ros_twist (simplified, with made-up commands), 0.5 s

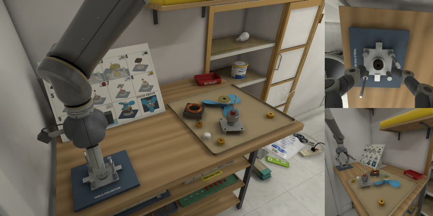R 544 491 70, 3 0 -100, 100 1 3, 52, tips 0 -39 176, 30 125 156, 0 37 178, -30 125 157. Base. Camera 117 463 488, 78 -32 -55, -41 -91 -5

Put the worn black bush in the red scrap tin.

twist: {linear: {x: 0.000, y: -0.001, z: -0.050}, angular: {x: 0.00, y: 0.00, z: 0.00}}
gripper: {position: 0.036}
thumb: {thumb_x: 0.000, thumb_y: 0.011, thumb_z: 0.000}
index: {index_x: 0.000, index_y: 0.000, index_z: 0.000}
middle: {middle_x: 0.000, middle_y: -0.014, middle_z: 0.000}
ring: {ring_x: 0.000, ring_y: 0.000, ring_z: 0.000}
cmd_vel: {linear: {x: 0.000, y: 0.000}, angular: {z: 0.000}}
